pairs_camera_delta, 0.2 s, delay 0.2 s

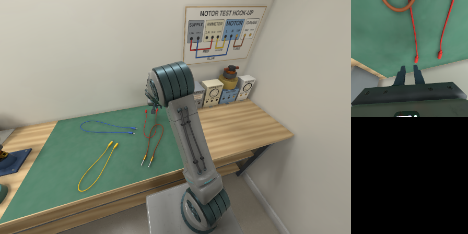R -119 -74 846, 1 27 96, -100 -2 2, 21. Base. Camera 609, 0 -72 -69

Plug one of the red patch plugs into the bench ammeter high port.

position x=-29 y=+3 z=+9 rotation rx=-0.1 ry=+5.5 rz=+5.3 grip=+3 | base forward=+0 left=+0 turn_left=+0.0
